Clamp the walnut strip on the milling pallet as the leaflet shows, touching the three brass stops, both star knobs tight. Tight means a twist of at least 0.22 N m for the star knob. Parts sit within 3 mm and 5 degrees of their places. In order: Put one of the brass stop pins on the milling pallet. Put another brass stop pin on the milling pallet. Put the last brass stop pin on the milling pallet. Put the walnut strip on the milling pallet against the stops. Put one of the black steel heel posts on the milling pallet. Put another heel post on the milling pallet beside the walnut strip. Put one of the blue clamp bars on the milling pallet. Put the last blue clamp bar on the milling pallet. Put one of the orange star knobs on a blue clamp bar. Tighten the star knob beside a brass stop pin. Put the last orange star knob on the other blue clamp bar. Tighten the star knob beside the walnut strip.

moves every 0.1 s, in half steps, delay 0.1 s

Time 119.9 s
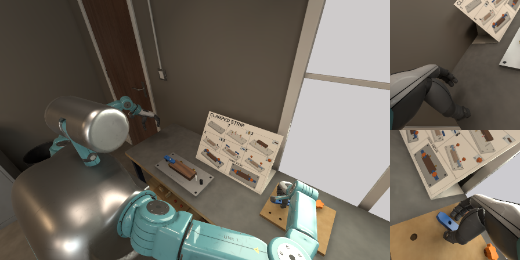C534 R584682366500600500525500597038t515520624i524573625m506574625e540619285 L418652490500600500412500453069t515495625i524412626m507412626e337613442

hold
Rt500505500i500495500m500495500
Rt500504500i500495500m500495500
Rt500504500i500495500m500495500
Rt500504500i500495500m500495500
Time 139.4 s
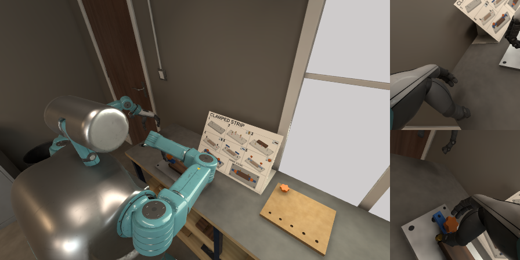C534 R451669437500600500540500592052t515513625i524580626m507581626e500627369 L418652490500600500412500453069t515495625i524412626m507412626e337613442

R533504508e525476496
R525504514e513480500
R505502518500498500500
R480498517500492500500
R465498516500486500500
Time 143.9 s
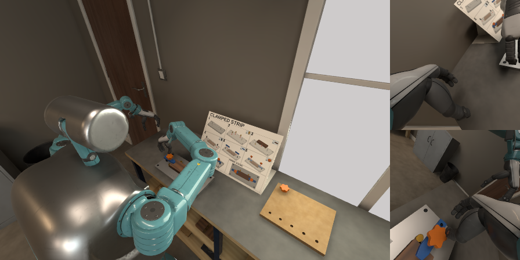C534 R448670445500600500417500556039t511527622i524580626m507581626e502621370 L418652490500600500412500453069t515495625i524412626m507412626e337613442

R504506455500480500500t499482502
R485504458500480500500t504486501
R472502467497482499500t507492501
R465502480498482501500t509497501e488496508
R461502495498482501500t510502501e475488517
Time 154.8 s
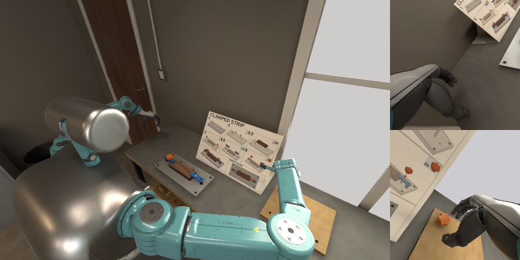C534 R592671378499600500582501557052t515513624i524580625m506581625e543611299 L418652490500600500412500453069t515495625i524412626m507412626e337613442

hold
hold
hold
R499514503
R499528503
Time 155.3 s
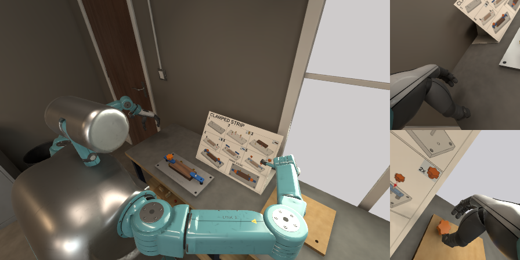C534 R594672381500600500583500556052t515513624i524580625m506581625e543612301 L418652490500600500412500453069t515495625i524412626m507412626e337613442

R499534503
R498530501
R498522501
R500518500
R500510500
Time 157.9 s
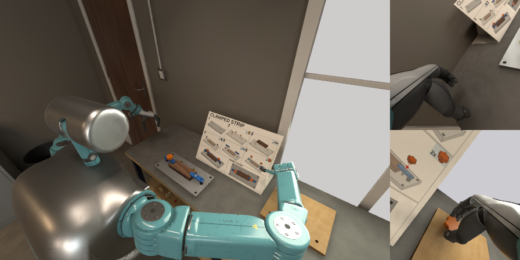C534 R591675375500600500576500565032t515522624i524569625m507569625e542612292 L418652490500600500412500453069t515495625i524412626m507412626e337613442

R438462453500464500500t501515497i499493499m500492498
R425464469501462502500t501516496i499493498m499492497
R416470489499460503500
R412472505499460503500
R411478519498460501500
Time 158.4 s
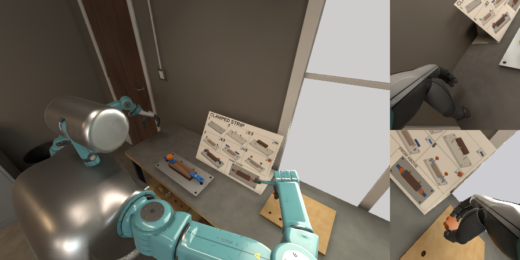C534 R573666367501600500550499587031t515523624i523569625m506569625e538608276 L418652490500600500412500453069t515495625i524412626m507412626e337613442

R412482525498460501500
R414484533501462502500e505492509
R415486537501462502500
R415488539500460500500
R415492539498460501500
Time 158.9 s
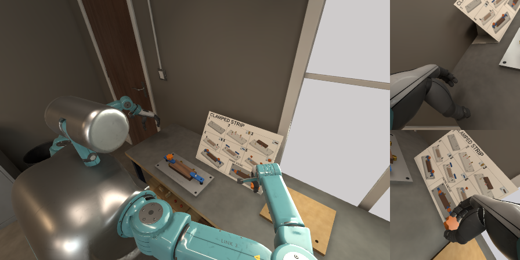C534 R550661374501600500517500599031t515523624i523569625m506569625e540607279 L418652490500600500412500453069t515495625i524412626m507412626e337613442

R415492541499462503500
R418494542501462502500
R418496542500462500500
R419496544500462500500t500515497
R419496544500462500500
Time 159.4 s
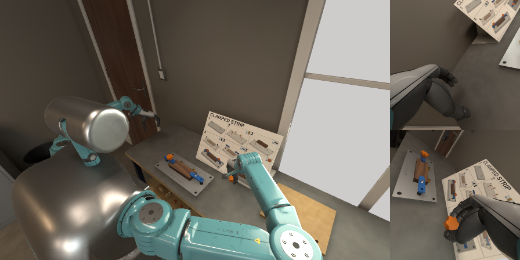C534 R528660385501600500481500598031t515523624i523569625m506569625e543609292 L418652490500600500412500453069t515495625i524412626m507412626e337613442

R418498542501460502500e507500566
R416500543501460502500
R416502543500462500500
R417504540500462500500
R418508538500462500500
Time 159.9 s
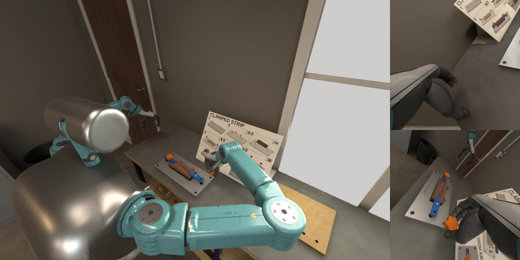C534 R506660396501600500448500585032t515522624i523569625m506569625e543610311 L418652490500600500412500453069t515495625i524412626m507412626e337613442

R423514533500464500500
R431520527500468500500e485510564
R455524517501478502500e488510542
R478524509501486502500
R492518502
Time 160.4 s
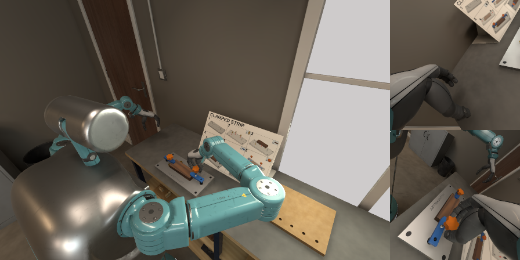C534 R489664403500600500427500568032t515522624i523569625m506569625e540613325 L418652490500600500412500453069t515495625i524412626m507412626e337613442

R497506499500498500500
R500500500
hold
hold
R500510500
R500518500
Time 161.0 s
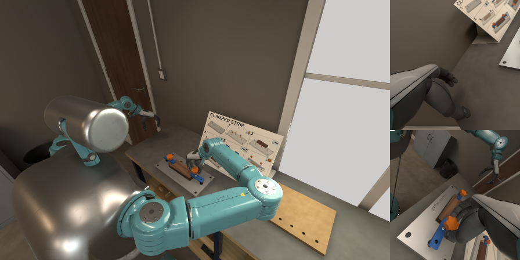C534 R489666404500600500426500567032t515522624i523569625m506569625e540614326 L418652490500600500412500453069t515495625i524412626m507412626e337613442

R500518500
R500514500
R500512500
R502508499500506500500
R500508500500536500500
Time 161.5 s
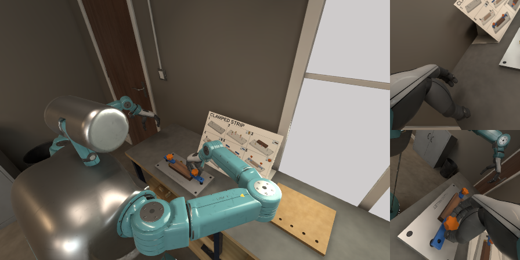C534 R489670403500600500426500567032t515522624i523569625m506569625e540616325 L418652490500600500412500453069t515495625i524412626m507412626e337613442

R500504500499568498500e503510480
R499504498500586500500e497546481
R500504500500600500500e487570496
R501504502500610500500
R501502502502614499500
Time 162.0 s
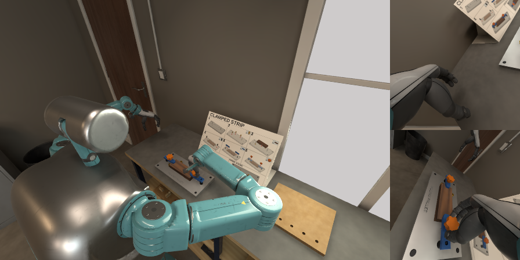C534 R488670403500600499485501599031t513522624i523569625m506569625e538626324 L418652490500600500412500453069t515495625i524412626m507412626e337613442

R503500501502598499500
R503498501502558499500
R502494499
hold
hold
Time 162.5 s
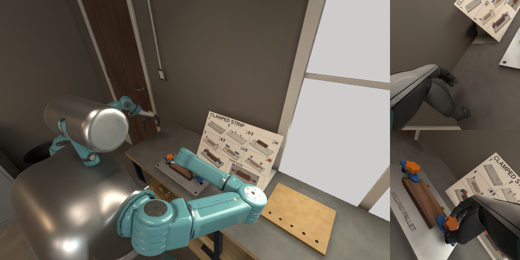C534 R488670403500600500540500592032t514522624i524569625m506569625e534631332 L418652490500600500412500453069t515495625i524412626m507412626e337613442

R501496502t501513497i499494499m501493498
Rt500506499i500498499m500497499
Rt500499500i500501500m500501500
Rt500499500
Rt500499500i500502500m500502500
Rt500499500i500503500m500503500
Rt500497500i500505500m500505500
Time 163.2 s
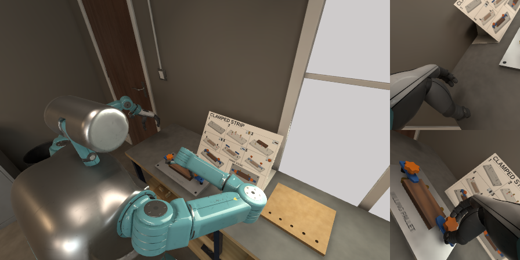C534 R489669404500600500540500592036t514519625i524571625m506571625e534630332 L418652490500600500412500453069t515495625i524412626m507412626e337613442

Rt501492500i500508501m500509500
Rt501493500
Rt501496500i500505500
hold
hold
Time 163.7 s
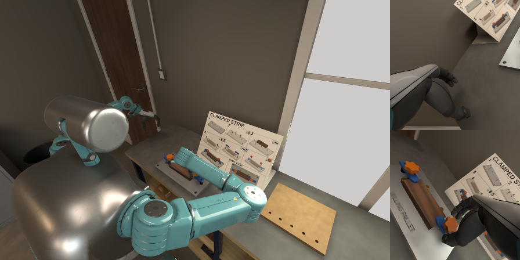C534 R489669404500600500540500592052t515513625i524579625m506580625e534630333 L418652490500600500412500453069t515495625i524412626m507412626e337613442

hold
R513502500
R529504503
R525504510
R509502518
R487500518500494500500
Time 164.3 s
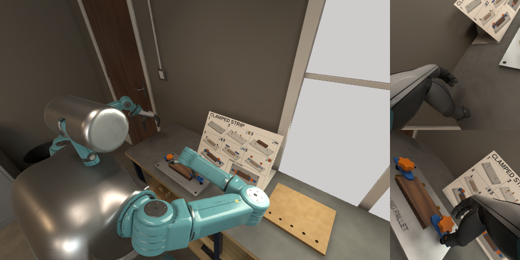C534 R493670405500600500540500592052t515513625i524580625m506580625e534630331 L419652490500600500412500453069t515495625i524412626m507412626e337613442

R471500517500486500500t500501500
R466500522501482502500t503503500
R469500532501482502500t504505500
R486500539502482499500t505508500
R500500540502482499500t503510500
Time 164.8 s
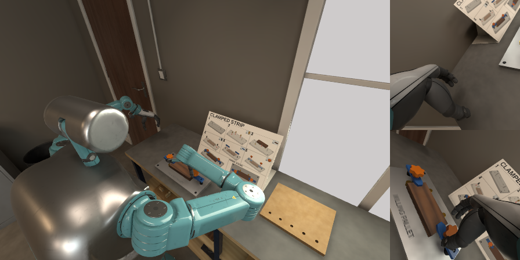C534 R486670411500600500527501596058t515507624i524580625m506580625e532630336 L418652490500600500412500453069t515495625i524412626m507412626e337613442

R519498533502482499500t500511499
R530498523502482499500t497510499
R535500507500482500500t494507499e519486475
R535504489500482500500t492501500e521484467
R526504476500482500500t492497500
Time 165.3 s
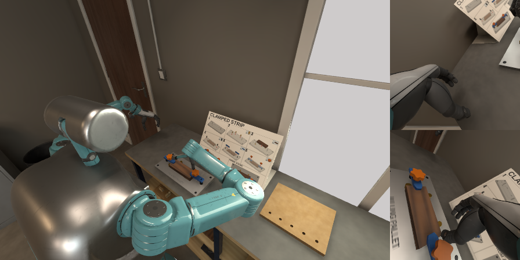C534 R491670417500600500512500599043t520522623i524580625m506580625e534627334 L418652490500600500412500453069t515495625i524412626m507412626e337613442

R514504466500480500500t493493501
R496504462500480500500t496490501
R482504460500480500500t499488501
R467502470498482501500t502488501
R458502483498482501500t505490501
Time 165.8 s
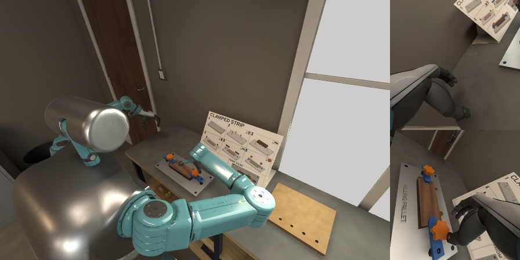C534 R492670408501600501495500600049t508516623i524580625m506580625e538626326 L419652490500600500412500453069t515495625i524412626m507412626e337613442

R455502500500482500500t507494501
R458500515500482500500t508499501
R468500525501482502500t508503501
R482500534501480502500t506507501
R500500536500482500500t503510500
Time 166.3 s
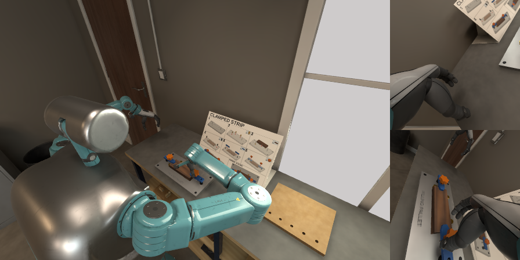C534 R482670410500600500478500598062t517503624i524580625m506580625e535627332 L418652490500600500412500453069t515495625i524412626m507412626e337613442

R515500533500482500500t499512500
R529500521502482499500t495512500
R538502508502480499500t493507500
R537504490500480500500t491501500
R531506473499480498500t489495500
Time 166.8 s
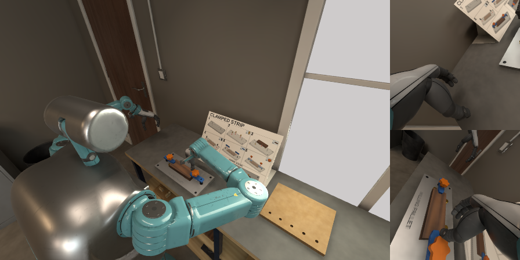C534 R486670416500600501463499593041t523524624i524580625m506580625e536625332 L418652490500600500412500453069t515495625i524412626m507412626e337613442

R517506462499480498500t489489500
R501506454498482501500t493485501
R483504459498482501500t498485501e509494478
R469502466498480501500t503487501
R460502480500480500500t506492501
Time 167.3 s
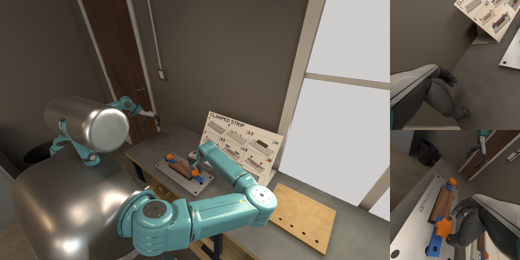C534 R488670408500600500448500585053t507512624i524580625m506580625e538624326 L419652490500600500412500453069t515495625i524412626m507412626e337613442

R456502493500482500500t508497501
R460502509500482500500t509502501
R467500524498482501500t508507501
R482500531499482503500t504511500
R498500535501482502500t500514500
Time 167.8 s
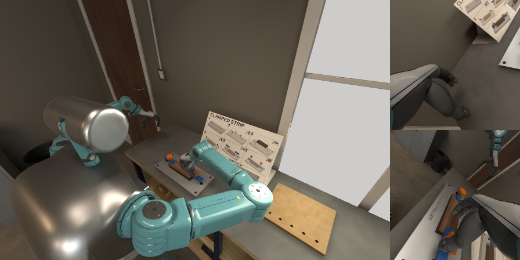C534 R478671408500600499434501575064t520501624i524580625m506580625e535625333 L418652490500600500412500453069t515495625i524412626m507412626e337613442

R516500532502482499500t495515500
R531502525502480499500t490511500
R539504507502480499500t488503500
R539506489500480500500t489496500
R531506473499480498500t491491501
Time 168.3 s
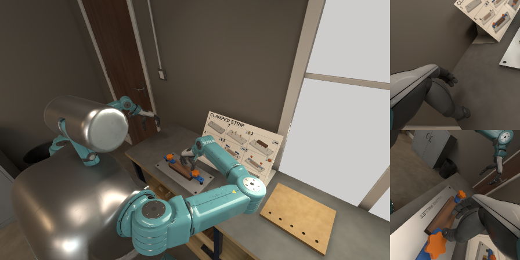C534 R483670414500600501423499564039t517526623i524580625m506580625e534624335 L418652490500600500412500453069t515495625i524412626m507412626e337613442

R521504462499480498500t495487501
R505504457500482500500t499486501
R489504456498482501500t504488501
R473502465498482501500t507492501
R462502474498482501500t509497501e498498505
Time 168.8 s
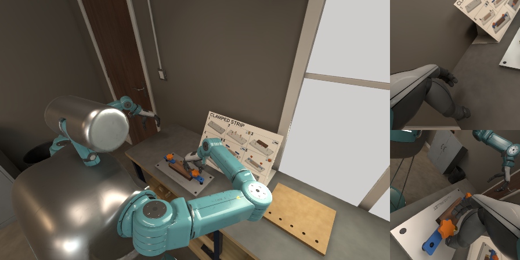C534 R485671405500600501413500550056t507509624i524580625m506580625e536625330 L419652490500600500412500453069t515495625i524412626m507412626e337613442

R459502490498482501500t510502501
R461500507500480500500t508507501
R470500520500480500500t504510500
R482500530500482500500t499513500
R499500534500482500500t496513500
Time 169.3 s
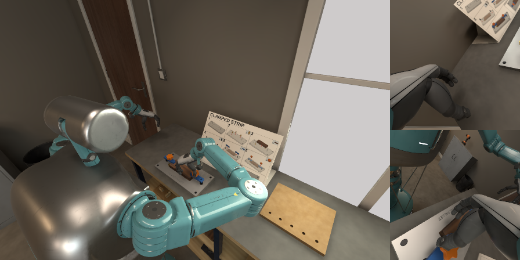C534 R476671404500600499406500535059t526506624i524580625m506580625e533625338 L418652490500600500412500453069t515495625i524412626m507412626e337613442

R516500535502480499500t490509500
R530502523502480499500t487502500
R539504507500480500500t489495501
R542506490500480500500t490491501
R536506475500480500500t495487501
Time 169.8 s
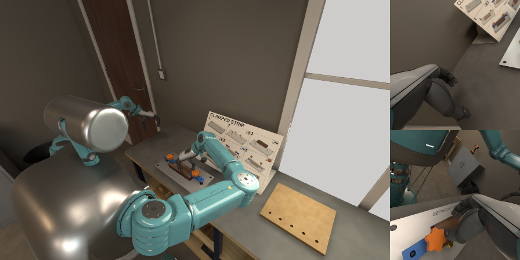C534 R481670410500600500402500519040t513525623i524580625m506580625e530625342 L418652490500600500412500453069t515495625i524412626m507412626e337613442

R524504463500482500500t499486501
R510502454498482501500t504488501
R493502456497482499500t507492501
R480502461499482498500t509497501e506496490
R484502464500486500500t509502501
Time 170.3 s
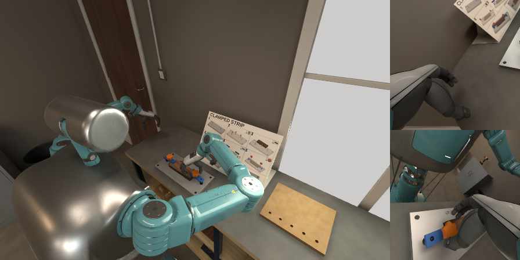C534 R484671402500600500400500504058t508507624i524580625m506580625e533626338 L419652490500600500412500453069t515495625i524412626m507412626e337613442

R500500464t507506500
R520500485t505508500
R533500512t500506500
R529500535t498504500
R518500545
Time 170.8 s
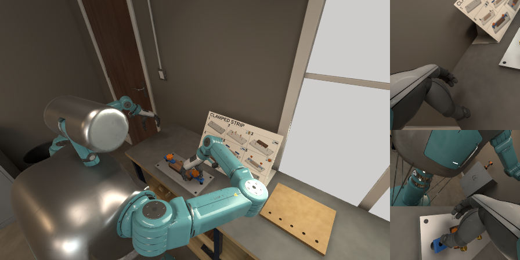C534 R487671398500600500400500498053t517512624i524580625m506580625e534625336 L418652490500600500412500453069t515495625i524412626m507412626e337613442

R508500534
hold
hold
hold
hold
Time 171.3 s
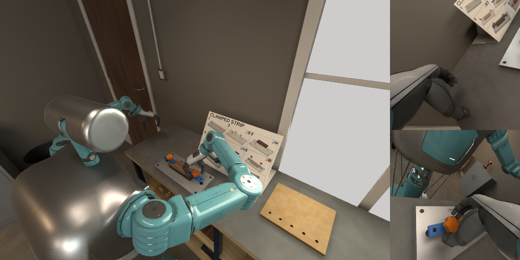C534 R488671403500600500400500497052t515513624i524580625m506580625e532625340 L418652490500600500412500453069t515495625i524412626m507412626e337613442

Rt500504500i500496500m500495500
Rt500505500i500495500
Rm500495500
Rt500504500i500495500m500495500
Rt500504500i500495500m500495500
Rm500495500
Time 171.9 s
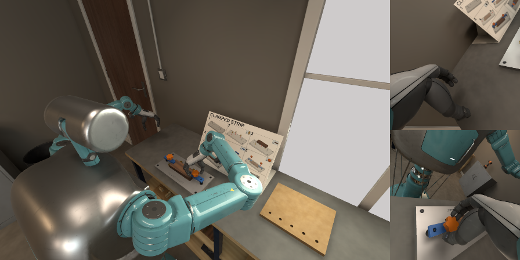C534 R488671403500600500400500497040t516518624i524574625m506574625e532625340 L418652490500600500412500453069t515495625i524412626m507412626e337613442

Rt500504500i500496500m501495500
Rt499499500i500496500m501495500
Ri500496500m500495500
Rt500504499i500499500m500498499
Rt501518496i499495498m499494497
Rt502530492i498489497m499488495
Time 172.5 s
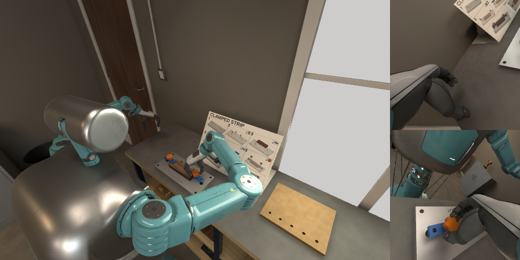C534 R488671403500600500400500497034t515520624i524569625m506568626e532625340 L418652490500600500412500453069t515495625i524412626m507412626e337613442

R501500502500514500500t503533489i498486496m499485494
R501500502500546500500t502526492i499488497m500487495
R501500502500574500500t501525493e529496442
R500500500500584500500t501524493
R500500500500586500500
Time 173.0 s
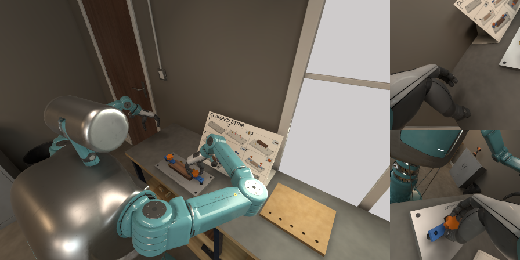C534 R489671403500600500406500534030t516524624i525568625m506568625e537624330 L418652490500600500412500453069t515495625i524412626m507412626e337613442

R501500502500588500500t503528491i497487496m499485494
R501500502501588502500t504531490i497486496m499484494
R501500502501586502500
R501500502500586500500
R504500503500588500500
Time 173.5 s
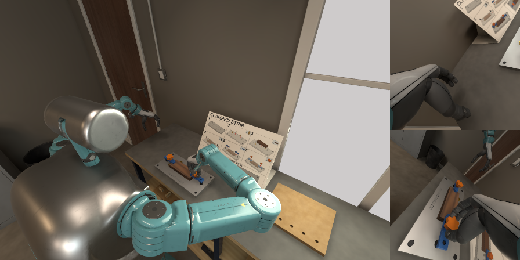C534 R488671403500600500457500590029t512524624i524568625m506569625e539624322 L418652490500600500412500453069t515495625i524412626m507412626e337613442

R504500503502590499500
R505500502502590499500t510530489m499483493
R505500502500576500500
R507498501500544500500t514530490m499482493
R509498500499518498500
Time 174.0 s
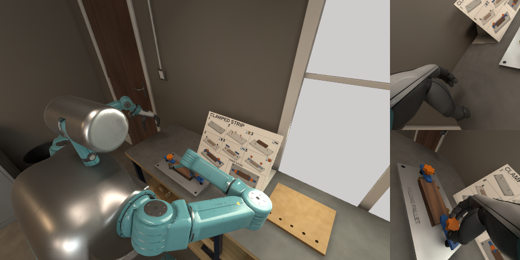C534 R487671404499600500525500597027t508525623i525566624m507569625e535631329 L418652490500600500412500453069t515495625i524412626m507412626e337613442

Rt515530489
hold
Rt514526492i497490497m498484494
Rt506511498i499496499m499493498
Rt500499500i500501500m500500501
Rt500499500m500501500
Rt500498500i499502500m500501500
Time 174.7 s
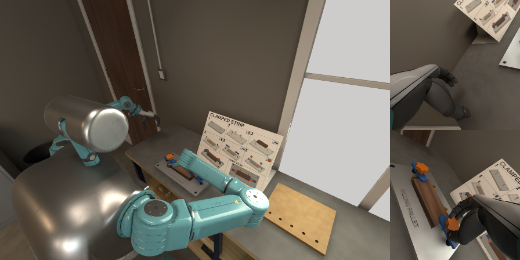C534 R488671404500600501528500596030t508523624i526567625m508571626e535631330 L418652490500600500412500453069t515495625i524412626m507412626e337613442

Rt500498500i499502500m500502499
Rt500496500i499504500m500504499
Rt503490500i499511500m499509499
Rt505490500i499514500m499508500
Rt505494500i499509500
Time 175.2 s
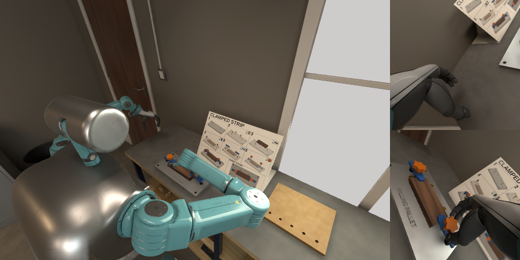C534 R489671404500600500530500596045t510516624i525575625m508577625e535631329 L419652490500600500412500453069t515495625i524412626m507412626e337613442

Rt504499500i499502500m499502500
Rt502501501
hold
R500492500
R500480500e505484504
R502464499e507476505
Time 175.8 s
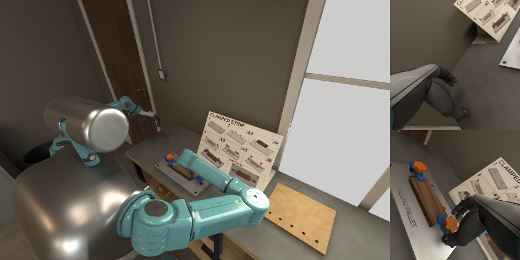C534 R489670404500600500529500596052t514513625i524580625m506581625e535630330 L418652490500600500412500453069t515495625i524412626m507412626e337613442

R504452500t501498500i500502500m500502500e507472505
R517436502t501492500i500507500m500507500e510464502
R534422505t500487500i500513500m500513500e515454494
R549418508t500488500i500512500m500512500
R556420509
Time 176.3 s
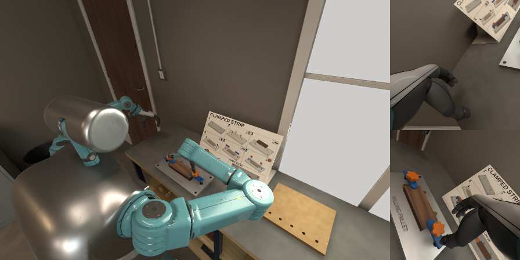C534 R494654404500600500530500596070t515505625i524590625m507590625e538619329 L418652490500600500412500453069t515495625i524412626m507412626e337613442

R554438508
R544462507
R527482504
hold
hold
